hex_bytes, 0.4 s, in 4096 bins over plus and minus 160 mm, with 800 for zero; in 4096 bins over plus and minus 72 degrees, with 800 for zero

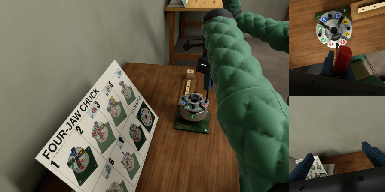R 175 108 996, -94 29 -15, -3 37 93, 110. L 191 415 575, 1 100 1, 67 -1 74, 15. Camera 1416, -5 61 79, 100 8 0

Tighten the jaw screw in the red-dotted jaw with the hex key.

8008097FE8008008000008088157FC8038062A4FF4
